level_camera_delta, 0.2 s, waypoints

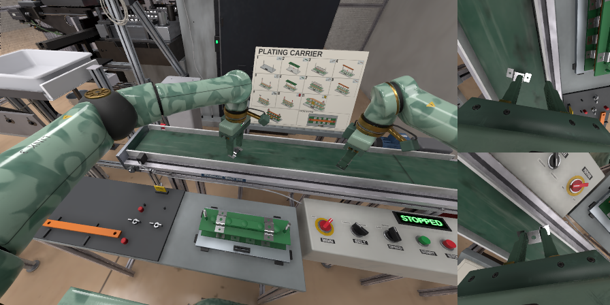R 365 391 346, 1 100 1, -73 1 -68, 29. L 21 405 418, 0 100 -2, -56 -2 -83, 45. Base. Head 9 46. Camera 1373, 0 72 70, 100 0 0

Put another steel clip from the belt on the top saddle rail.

R446497471499487501490 L507507537502508500500 B500500500
